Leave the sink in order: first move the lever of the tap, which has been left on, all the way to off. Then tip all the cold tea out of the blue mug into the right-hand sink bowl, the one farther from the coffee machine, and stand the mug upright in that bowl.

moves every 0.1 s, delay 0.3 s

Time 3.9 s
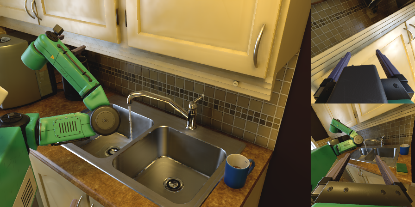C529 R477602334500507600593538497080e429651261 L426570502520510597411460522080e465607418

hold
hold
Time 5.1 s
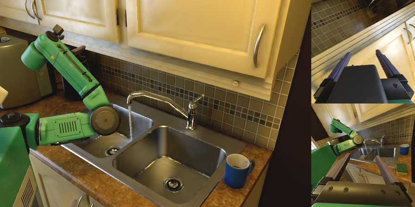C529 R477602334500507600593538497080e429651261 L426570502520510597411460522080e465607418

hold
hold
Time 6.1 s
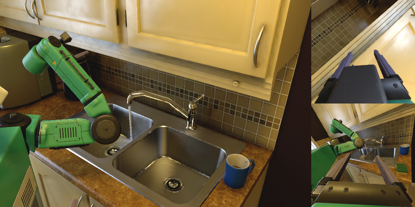C529 R477602334500507600593538497080e429651261 L433573495528512595427438529069e466612415

L535518477505513530500e493530487
L536519479506513530488e491529487
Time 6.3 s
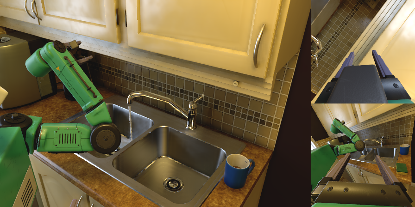C529 R477602334500507600593538497080e429651261 L441576490533515593445423532057e466617412

L538521481507513530500e488530487
L539522483507514529489e486529488
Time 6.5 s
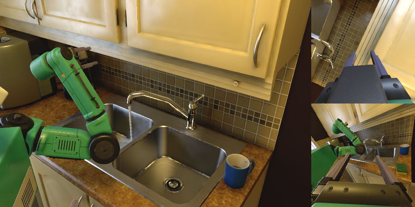C529 R477602334500507600593538497080e429651261 L448580484537519591466411532046e464624409

L541523485507514529500e485527490
L542523487508513528488e484526493
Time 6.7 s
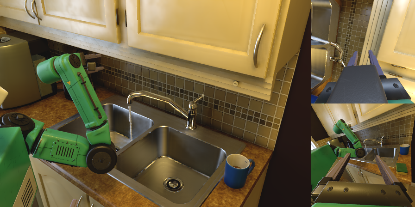C529 R477603334500507600593538497080e429651261 L456584480541523588490405529034e462630406

L543524490510513528500
L545524494511514527496
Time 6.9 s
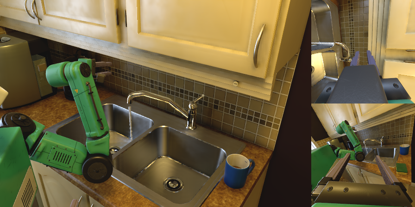C529 R477602334500507600593538497080e429650261 L465589476544527586514404523023e459637404

L546524498511514526500
L547523501512513525495
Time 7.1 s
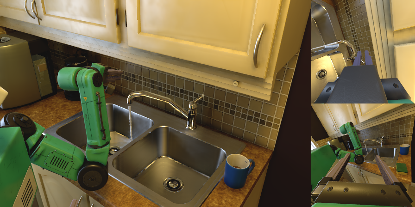C529 R477603334500507600593538497080e429651261 L474594473545531584536408515011e456642402

L548522505513513524500
L549521509514513522500
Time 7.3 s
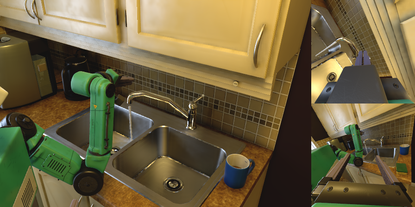C529 R477602334500507600593538497080e429651261 L485599472547533582555417502003e452647402

L548520514514513520500e492505521
L547519517514513518500
